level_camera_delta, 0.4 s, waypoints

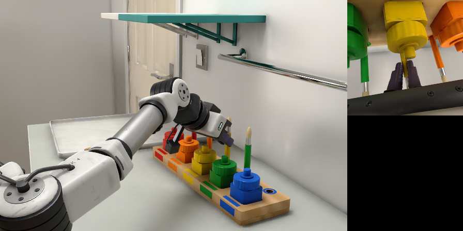R 126 302 901, 59 60 54, -67 0 74, 12. Base. Camera 402, 0 26 97, 100 -1 0

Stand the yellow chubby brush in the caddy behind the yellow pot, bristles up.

R500509500500500500495
